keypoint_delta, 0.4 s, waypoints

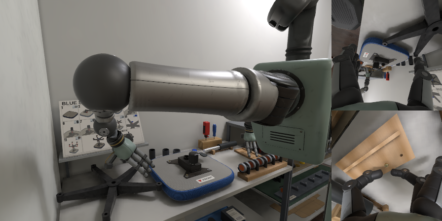R 595 524 1236, 1 100 0, -12 0 -99, 16, tips 0 -18 129, 23 103 129, 0 16 131, -23 98 134. L -131 345 692, 33 84 43, -80 0 60, 126, tips 0 76 145, 23 -74 147, 0 -74 147, -23 -74 147. Base. Camera 568, 0 17 99, 100 2 0

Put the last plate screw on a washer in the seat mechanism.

R501523500499499496500499505t500500500i500499500m500500500r500505495 L500500500500500499500500499 B500500500
